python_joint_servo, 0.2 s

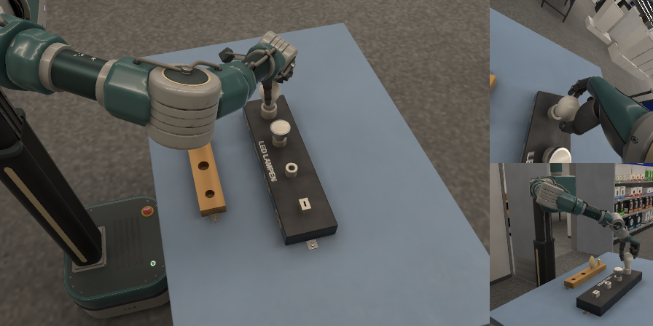R joints 87 37 -111 88 107 -33 -30, 564 -37 133, 0 -1 -100, 35 94 -1, 59, tips 15 10 125, 24 84 126, 6 84 125, -10 40 66, -21 39 59. Torso joints 780. Base. Camera 347 -770 874, 12 58 -81, 97 -23 -2
arm.servo_j([1.518, 0.646, -1.945, 1.539, 1.870, -0.575, -0.532])
arm.gripper.move(0.059)
arm.move_thumb(0.015, 0.010, 0.125)
arm.move_index(0.024, 0.084, 0.126)
arm.move_middle(0.006, 0.084, 0.125)
arm.move_ring(-0.010, 0.040, 0.066)
arm.move_little(-0.021, 0.039, 0.059)
torso.move(0.780)
base.move(0.000, 0.000, 0.000)

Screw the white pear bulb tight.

arm.servo_j([1.390, 0.606, -1.736, 1.379, 2.029, -0.865, -1.026])
arm.move_thumb(0.015, 0.009, 0.125)
arm.move_index(0.023, 0.085, 0.126)
arm.move_middle(0.006, 0.084, 0.126)
arm.move_little(-0.021, 0.040, 0.059)
